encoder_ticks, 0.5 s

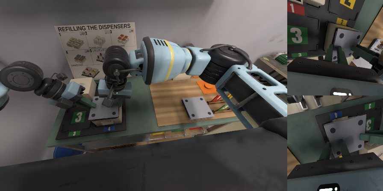R joints 112 9 -86 100 -92 80 -89, 412 85 937, -4 25 -97, 1 97 25, 29. L joints 118 63 -96 123 106 -63 56, 413 188 938, -4 -47 -88, 2 -88 47, 15. Torso joints 410. Base. Head -8 55. Camera 184 -10 1305, 57 -8 -82, -14 -99 0
3320,2150,1071,3189,1003,2953,1040,29,3391,2765,956,3443,3255,1328,2680,15,410,0,0,2048,1958,2673

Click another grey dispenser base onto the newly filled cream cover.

3322,2145,1061,3191,985,2953,1046,28,3367,2771,956,3445,3242,1368,2662,14,410,0,0,2048,1958,2673
